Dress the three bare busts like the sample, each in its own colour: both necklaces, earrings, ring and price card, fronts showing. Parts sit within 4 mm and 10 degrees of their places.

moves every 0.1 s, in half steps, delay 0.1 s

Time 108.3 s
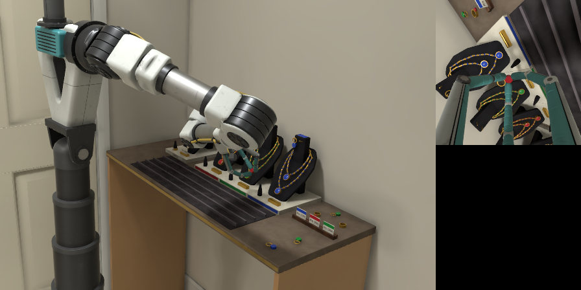C518 R533646640555570545419534548012t500488699i511506699m489507699e518572522

R448464641531498458500e495598625
R449464643531498458500e486592632
R451464644532498456500e478582635
R451466644531498458500e469574636
R456466644531498458500e464562638
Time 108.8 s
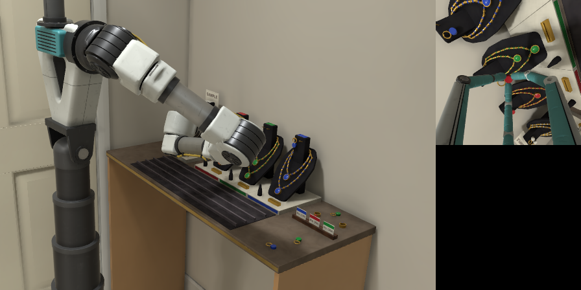C518 R523637672572538559430545556012t500488699i511506699m489507699e517594550

R461468646530498460500e459548636
R475470643528500461500e459534630
R489476635524500466500e461520620
R510486609517498477500
R525494576509498486500
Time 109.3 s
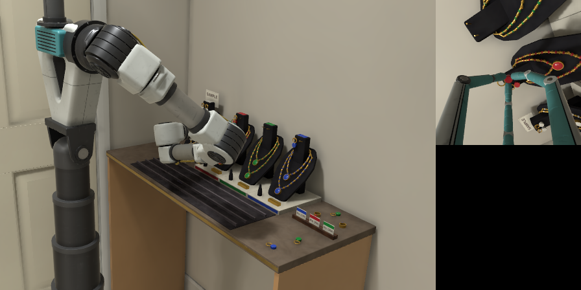C518 R518629703578504563444550566012t500488699i511506699m489507699e507605581

R526498540
hold
hold
hold
hold
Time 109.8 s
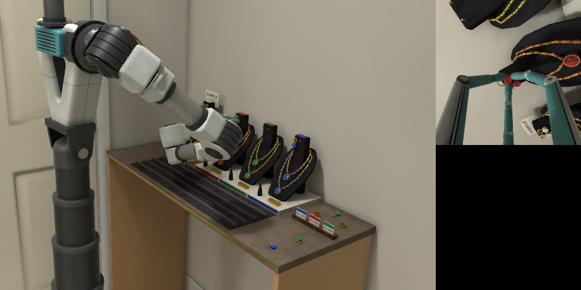C518 R522628710577499563446551567012t500488699i511506699m489507699e505605588

R504500506
R511502511500502500500
R515504512i491497497
R511506511
R504508506
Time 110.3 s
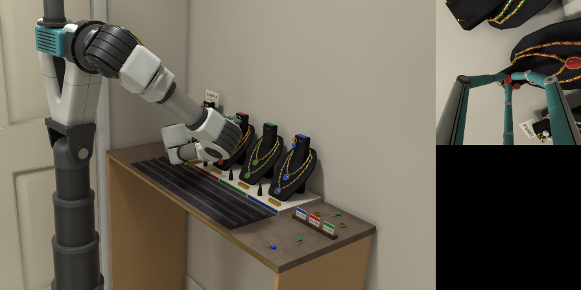C518 R524629712578499563446551567012t500488699i511507699m489507699e505605589

R499508502
hold
hold
Rt500505499i493495498
hold
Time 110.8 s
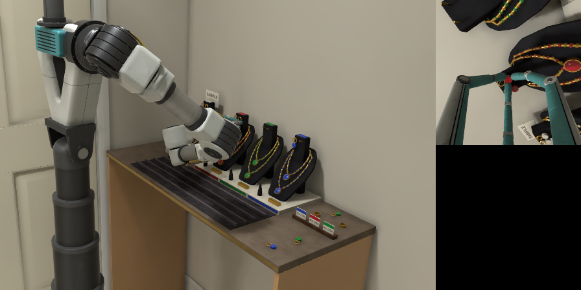C518 R525630712578499563446551567012t500488699i510507699m488507699e505605589

hold
Rt500503499i496498499m505498499
Rt500501500i500501500m500501500
Rt500499500i501501500m499501500
Ri502501500m499501500
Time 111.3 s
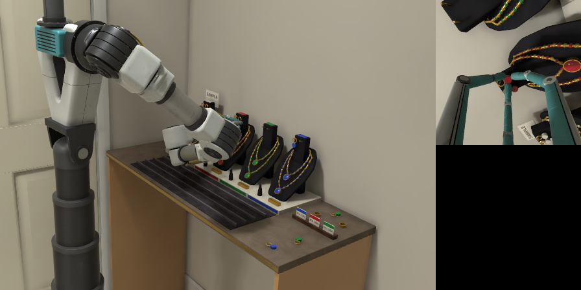C518 R525630712578499563446551567014t500487700i511507699m487507700e505605589

Rt500498499i502501499m499501499
hold
Ri501501500
Rt500499500
R494496498t500498501i501501501m500500501
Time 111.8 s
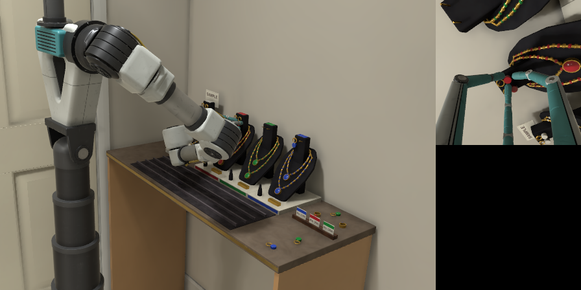C518 R525631712578499563446551567019t500485699i513508699m485508699e505605589

R488496493i501500501
R480496486i501500500
R473498481i501500500
R475498482m500501500e503500493
R483498489e504498495
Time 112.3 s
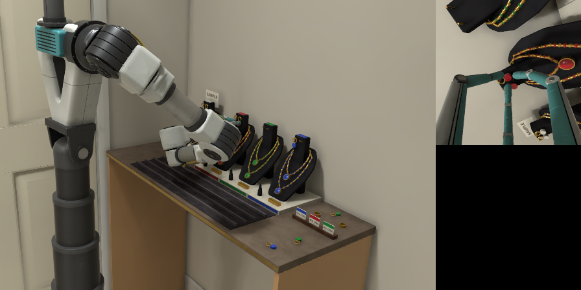C518 R521630710578500563446550567021t500483700i514509699m485508700e504606588

hold
hold
hold
R490496486505500510500t500498500i502501500m498501500
R485498466510500523500
R491502439516502542500t500498500
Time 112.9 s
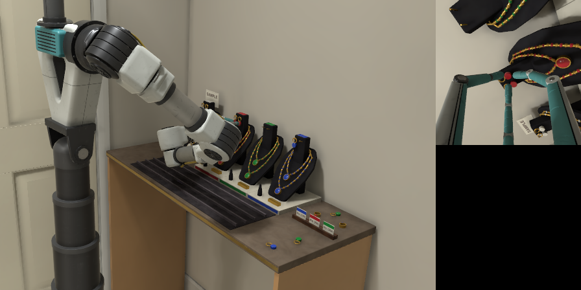C518 R520630708578500563445549567022t500483700i515509700m485509700e505606587

R504506416522506555500
R520508396526510568500e525494385
R529510385528514573500e526486371
R537512379529518575500e522476365
R543514377529524575500e516470363
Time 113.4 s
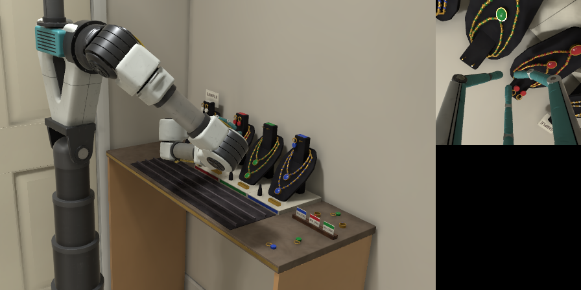C518 R522634690576523561435512575026t500481700i516510700m483510700e509606567

R545514376527528575500e513460366
R547516377524532571500e511450369
R547516377522536571500
R548516379520540570500
R548514379519544569500
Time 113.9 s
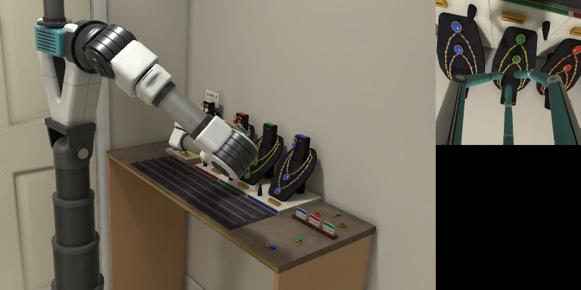C518 R532640662566553554459465584026t500481700i517510700m483510700e512598539

R548514379517548567500
R549516377514552565500e503402403
R551516378511554562500
R551516378509558561500
R550518380505560560500
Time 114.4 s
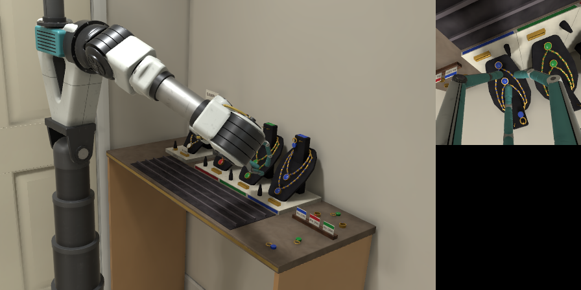C518 R543646635550577540514447584026t500481700i517510700m483510700e512579516

R550518380502562556500
R550518380499564553500
R553520379495568552500
R551524378492570548500
R550528380489570545500
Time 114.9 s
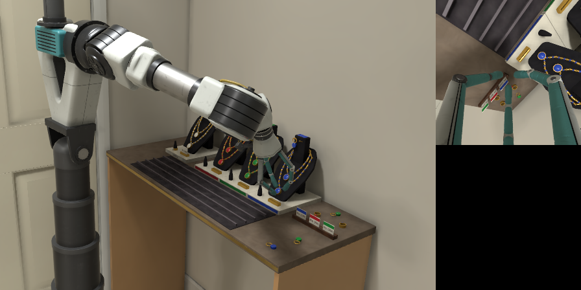C518 R554651607529593523570463562026t500481700i517510700m483510700e511562505

R549534382486570542500
R547544389483566539500
R542552402483560532500
R526556431485542522500
R513554460491524512500
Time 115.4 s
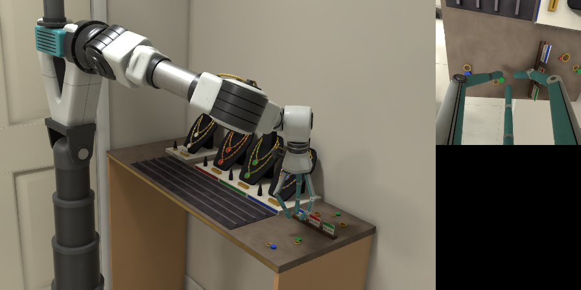C518 R564661581505600504598494519026t500481700i517510700m483510700e511560505

R502536484
R498518495
hold
hold
hold
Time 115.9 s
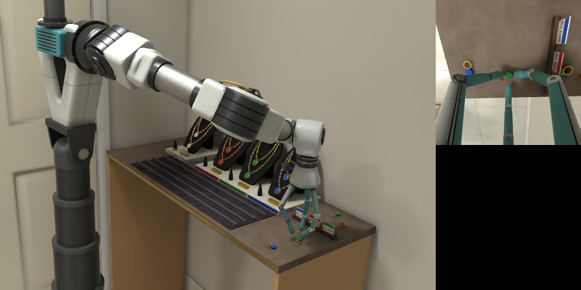C518 R566668575500600500600500509026t500481700i517510700m483510700e512564507

R497510501498502499500
R497522501
R496532500
R496530500
R496520500
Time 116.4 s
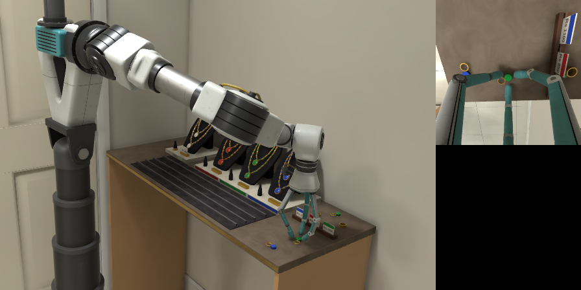C518 R566673576500600500600500508026t500481700i517510700m483510700e512566508

hold
hold
Rt500503500i498499500m502499500
Rt500505500i496498500m504497500
Rt500505500
Rt500505500i496498500m504497500
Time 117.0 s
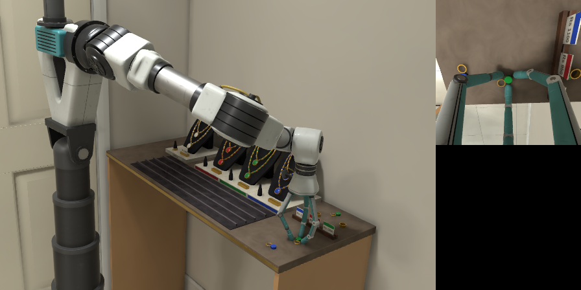C518 R566674576500600500600500508022t500483700i515509699m485509699e512567509

Rt500505500i496497500m504498500
Rt500505500i496497500m504498500
Rt500501500i499499500m502499500
Rt500505498i494496497m507496497
Rt500507497i491495496m510495496
hold
R498496499m508495497
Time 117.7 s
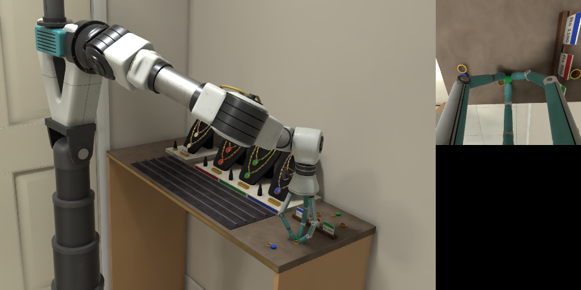C518 R566674576500600500600500508013t500487699i511506699m488506699e512567509

R497478501
R497460501
R497460501
hold
hold
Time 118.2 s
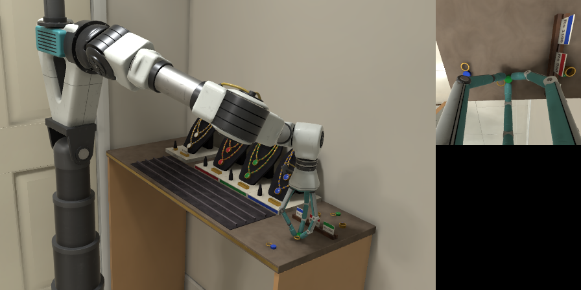C518 R566670576500600500600500508012t500488699i511507699m488506699e512565508

hold
hold
R494482504504488495500
R489468513509474488500
R482456530513456477500
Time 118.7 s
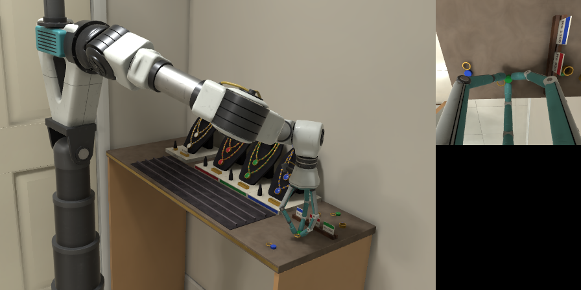C518 R566669576501600500600499510012t500488699i511507699m488506699e512564507

R473454548515444472500
R466454566515434465500
R463458580515430461500
R460460588513430456500
R459462591510430452500
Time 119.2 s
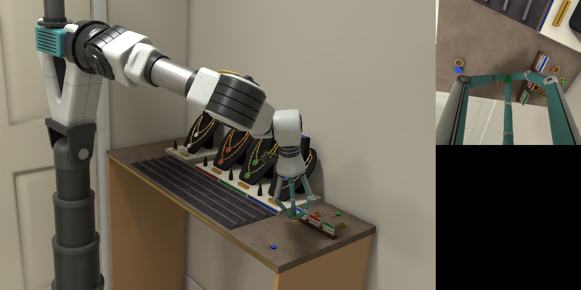C518 R562660588519597515585476547012t500488699i511507699m488506699e509556501

R457464595504432450500
R457466597501434447500
R457468597500436444500
R459468596496440443500m509496497e504542517
R459468596493442440500
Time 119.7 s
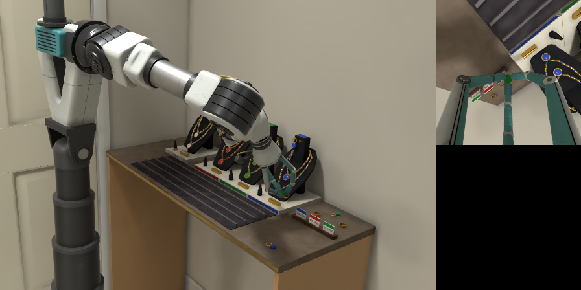C518 R555652609542585533537451579012t500488699i511507699m488506699e508560501

R461466596490444436500
R460468598486448435500
R461470596485452432500
R461470596483456432500
R461470596480458428500
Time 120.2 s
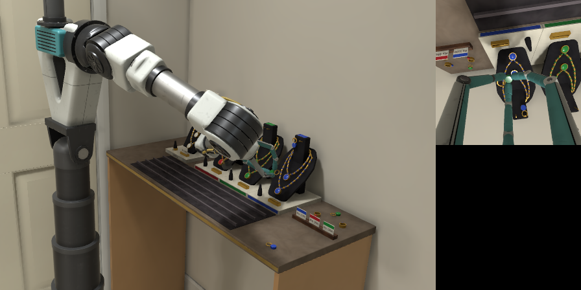C518 R548644631560564549478455586012t500488699i511507699m489507699e509575509

R463468597478462428500
R463468597477466425500
R464470600475472424500e501570582
R464472600474476424500e503562589
R469472604472480423500
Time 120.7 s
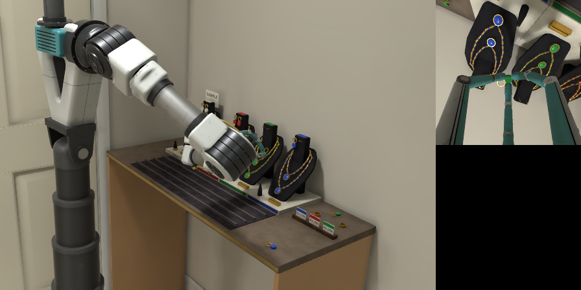C518 R541636653572536559439493579012t500488699i511507699m489507699e509594524

R475472606472484423500
R483476605475490426500
R496480601476492433500
R513486584484496453500
R527494564489498472500e509500555
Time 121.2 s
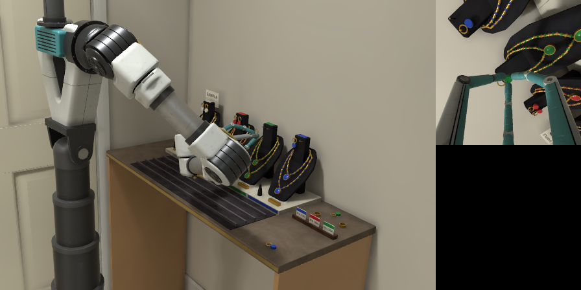C518 R537629676577505563441543568012t500488699i511507699m489507699e508606547

R523498535
hold
R501498503
hold
hold
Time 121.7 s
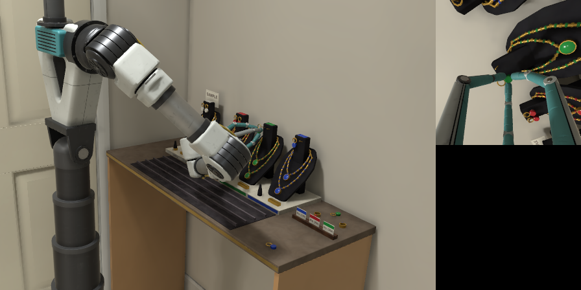C518 R541628684577499564446553566012t500488699i511507699m489507699e509606555

R506498507502500505500
R515500512503500508500
R517502513503500508500
R514506509
R506508507
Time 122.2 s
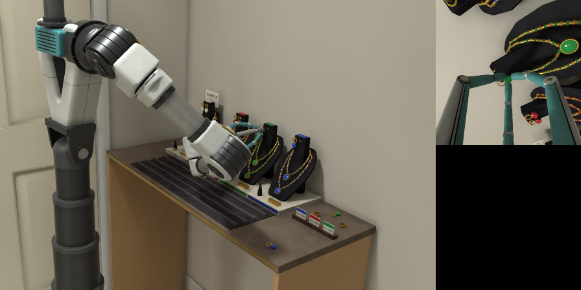C518 R543629686577501564445550566012t500488699i511507699m489507699e509606556

R503508503
R499504502
hold
hold
Rt500504499i493497498m506496498
Rt500501499i498499499m502499499
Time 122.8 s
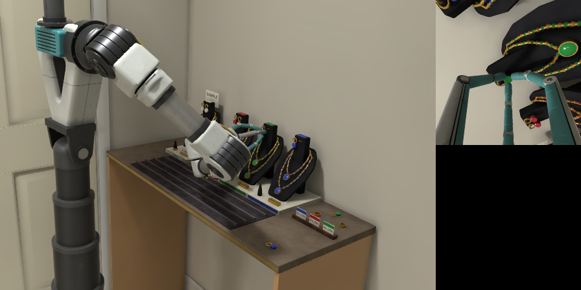C518 R545630686577501564444549567012t500488699i511507699m489507699e509606556

Rt500499500i501500500m500501500
Rt500499500i501501500m499501500
Rt500498500i502501500m499501500
Rt500498500i502501500m498501500
Rt500498500i502501500
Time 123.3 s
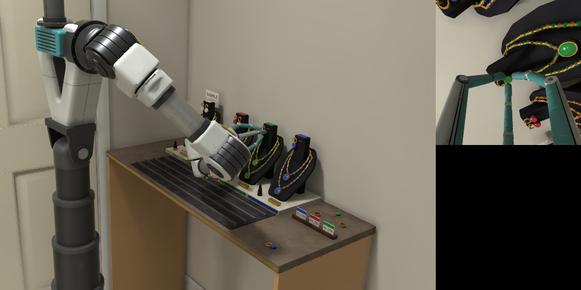C518 R545630686577501564444550567016t500486699i512508699m487508700e509606556

R496498500t500498500
hold
R490498494i501500500
R483496489
R477496483
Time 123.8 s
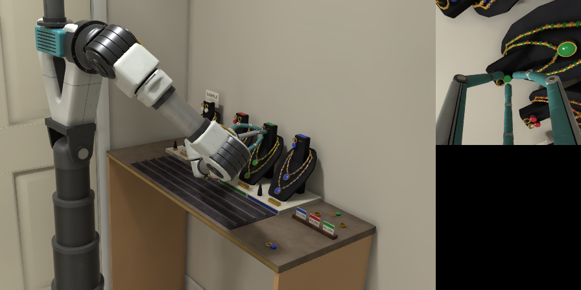C518 R544631686577501564444550567021t500483699i514508699m485508700e509606556

R473496481
R478498485
hold
hold
hold
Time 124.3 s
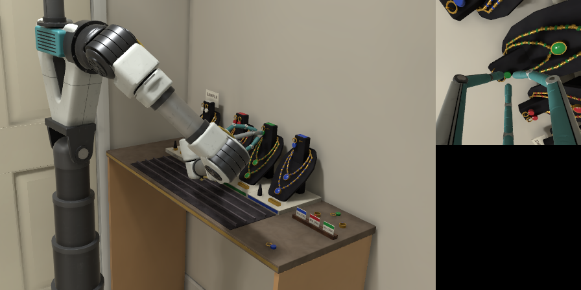C518 R540631683577501564444550566021t500483699i515508699m485508700e508607554

R488498480497500507500t500498500i502501500m498501500
R480500458494500517500e508484458
R479506419489502530500m498501500e513466421
R486512392485502539500e516448397
R499518369482504547500e516428375
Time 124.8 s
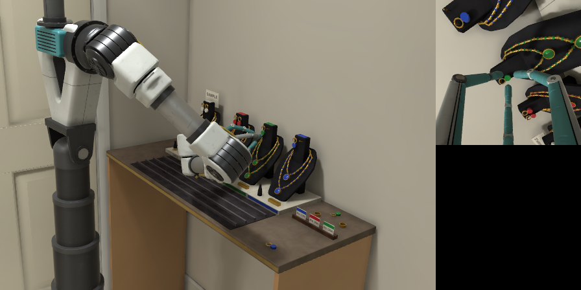C518 R538632674576513563439546565025t500481699i517509699m483509700e509605547

R507522359481506550500e515410371
R512524357481506550500
R514526358478508552500
R514526358478508552500
R514526358476510551500
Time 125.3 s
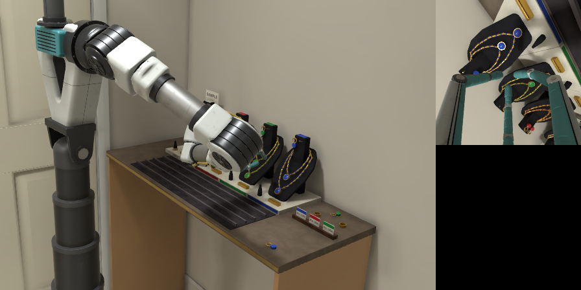C518 R540640643567550555427529562025t500481699i517509699m483509700e512586521

R516524356476512551500
R516522356474514552500
R516522358474516552500
R516522358472516551500
R516522358469516552500
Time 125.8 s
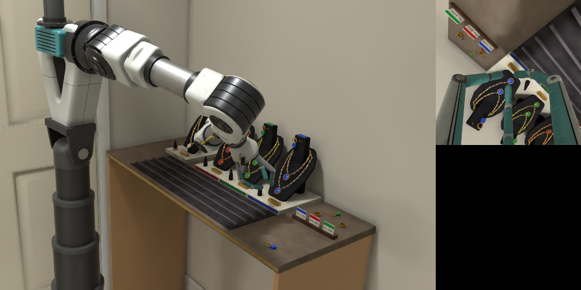C518 R543649610546580538425512565025t500481699i517509699m483509700e509558501

R514524356469518552500
R514526358467520552500
R512534363468520550500
R509544375468518545500
R505554391472514539500
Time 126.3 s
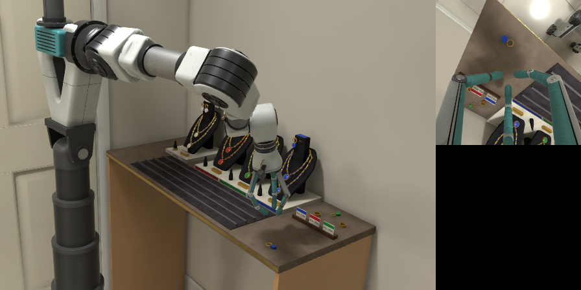C518 R546656577515598512432501573025t500481699i517509699m483509700e504542494

R501560423479510526500
R499558457488506515500
R496540481
hold
R496504499
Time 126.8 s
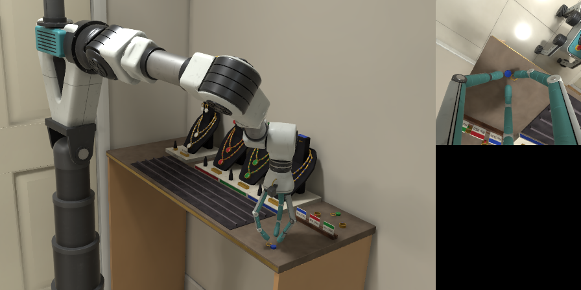C518 R546668564500600501436500577025t500481699i517509699m483509700e506546496

R496498500498500499500
R497498501
hold
R497500501
R498510499
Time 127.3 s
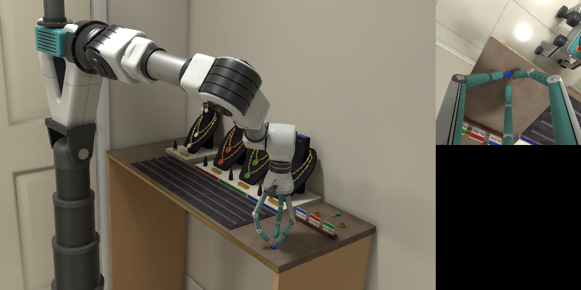C518 R546668564500600500436500577025t500481699i517509699m483509700e506547496

R498524499500502500500
R498530499
R497530501
R497520501
R497508501
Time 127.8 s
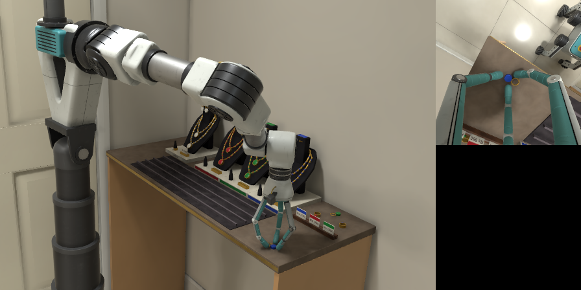C518 R546674564500600500437500577025t500481699i517509699m483509700e507550497

hold
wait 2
Rt500502500i498499500m502499500
Rt500504500i496498500m504498500
Rt500504500
Rt500504500i496498500m504498500
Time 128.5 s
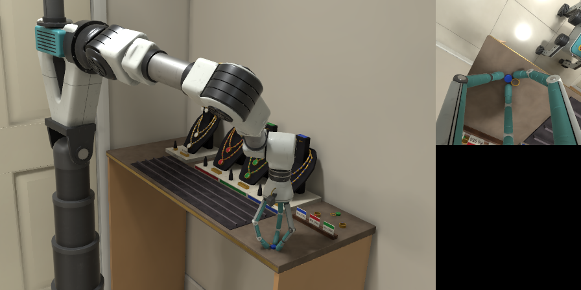C518 R546674564500600500437500577020t500484699i515508699m485508699e507551498

Rt500504500i496498500m504498500
Rt500504500m504498500
Rt500499500i500501500m504498500
Rt500503499i496498499m504498499
Rt500507498i491495497m508495497
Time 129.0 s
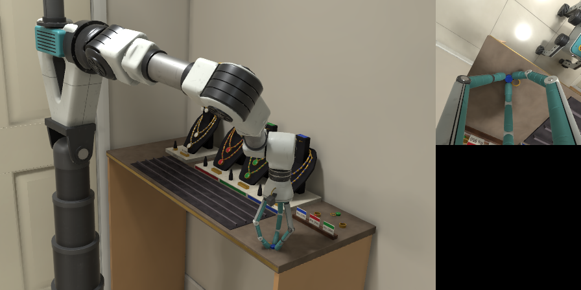C518 R546674564500600500437500577015t500486700i513507699m488507700e507551498

R496502499t500507498
Rt500506498m508495497
hold
R498498499
R496480499
R496462499
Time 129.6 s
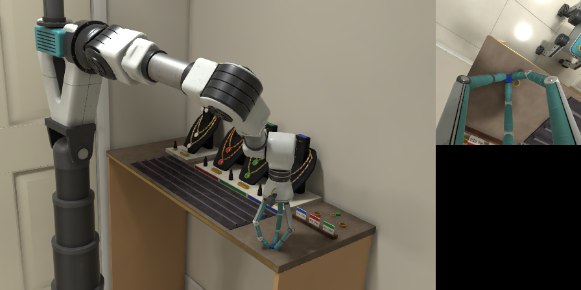C518 R546674564500600500437500577013t500488699i512507699m489506699e507551498

R497460501
hold
hold
hold
hold
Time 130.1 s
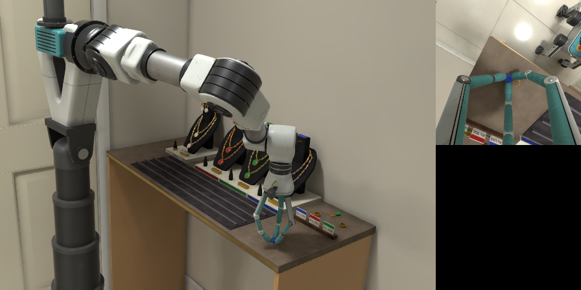C518 R546669564500600500437500577013t500488699i512507699m489506699e506548496

R495480507507510492500i492494497m509496497
R496462516515524482500
R498446533526540471500
R500442556537550465500
R504442579546556464500e474472477
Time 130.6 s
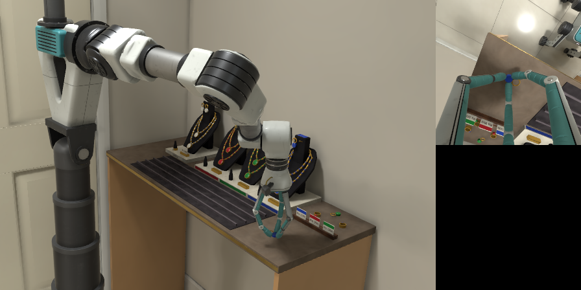C518 R547665566509599507446500584012t500488699i512507699m490507699e503542493

R505446594554556465500
R506448601560556467500i491496497m508496497
R506452603563554469500
R506452607568550473500
R508454608571548476500
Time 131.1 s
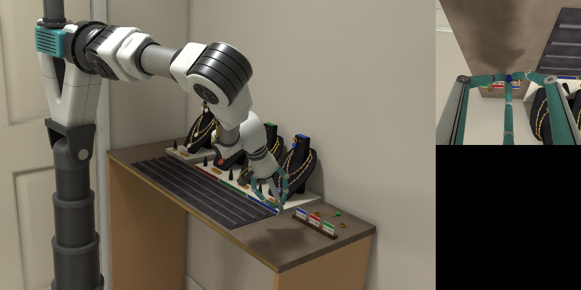C518 R551652587542585531482474595012t500488699i512507699m490507699e501541491

R511454607575544477500
R512454608579540479500
R514454610582534482500
R514456610584528483500
R515456611585524485500
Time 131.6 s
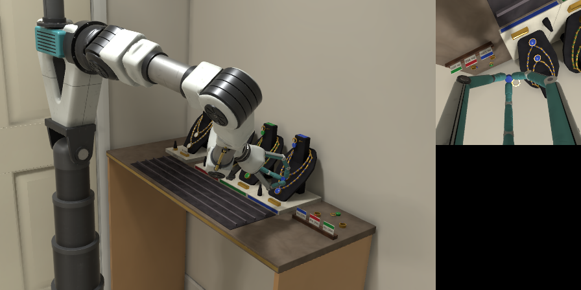C518 R556641611568552552503428569012t500488699i512507699m490507699e507555499

R519458612587518486500
R530460617584514487500e527602592
R539466616577508489500e523594597
R548476598556504494500e517570584
R548488572534500496500e511544560
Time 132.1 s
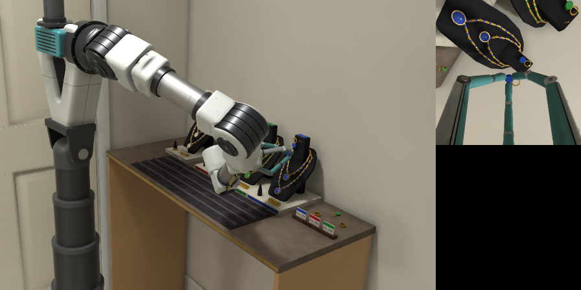C518 R563630637579509561501401514012t500488699i512507699m490507699e514577517

R533494538e507518533
R513496516504500500500
hold
R498498499
hold
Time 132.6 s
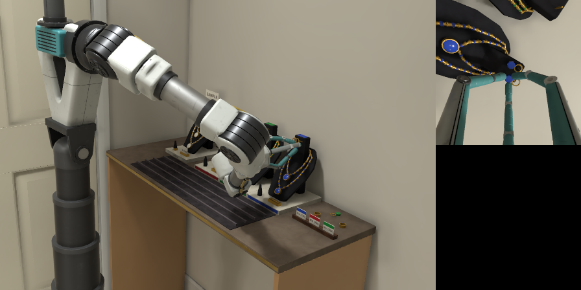C518 R569628646579499561499400499012t500488699i512507699m490507699e515583526

R500498500
R507500505501500498500
R514502508
R514504509
R510506508499500497500
R504508506
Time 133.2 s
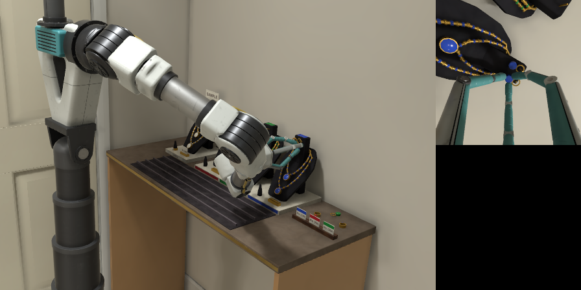C518 R572629647579498561499400499012t500488699i512507699m490507699e516584527

R500506504
R497504501
hold
hold
hold
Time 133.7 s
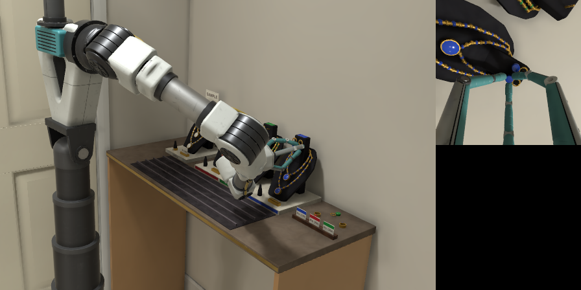C518 R573631648579498561498400499012t500489699i512508699m489507699e516585528

Rt500503499i493495497m506497498
Rt500501499i498498499m502499499
Rt500499500i501500500m499500500
Rt500498500i501500500m499500500
Rt500497500i501501500m499500500
Rt500497500i502501500m498501500
hold
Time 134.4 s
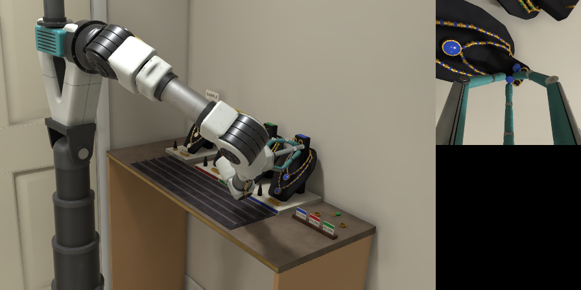C518 R573631648579498561498400499017t500487699i514509700m488509699e516585528

hold
Rt500498501i500499500m499500500
R491496496m499499500
R483496489
R474496484t500499500
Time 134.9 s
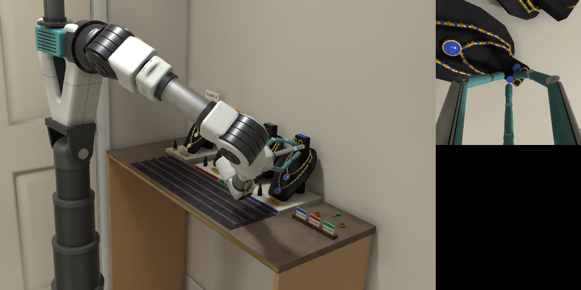C518 R572631648579498561498400499021t500484699i515509700m486509700e516585528

R473496481
R477496487
R488498493
hold
hold
